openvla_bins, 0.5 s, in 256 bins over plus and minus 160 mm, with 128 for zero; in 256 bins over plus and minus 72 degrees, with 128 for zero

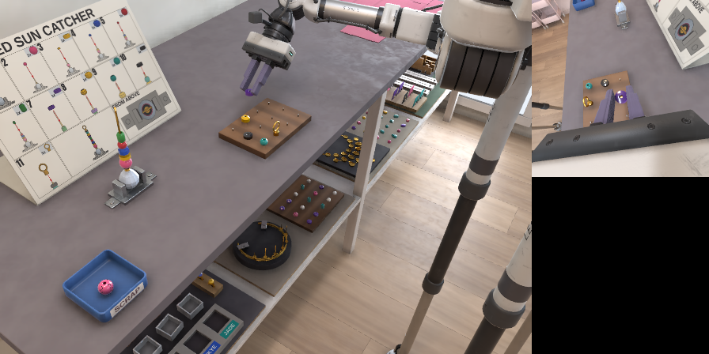R -36 -208 1162, -45 89 -3, -81 -39 44, 21. Camera 696, 3 -76 -65

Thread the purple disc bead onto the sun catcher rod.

76 131 55 128 128 128 0
